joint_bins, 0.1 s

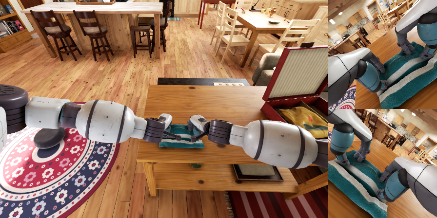R joints 77 56 -85 119 17 -56 73, 649 -161 811, 14 5 -99, 97 18 15, 29, tips 21 33 153, 30 82 154, 6 83 154. L joints 100 33 -111 114 17 -64 97, 659 -16 812, 15 -5 -99, -97 19 -15, 29, tips 21 -33 153, 30 -82 154, 6 -82 154. Torso joints 483. Base. Head 0 45. Camera 195 0 1449, 71 0 -71, 0 -100 0

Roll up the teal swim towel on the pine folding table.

128 128 128 128 128 128 128 62 128 128 128 128 128 128 128 128 128 128 128 128 128 128 128 128 62 128 128 128 128 128 128 128 128 128 128 128 128 128 128 128
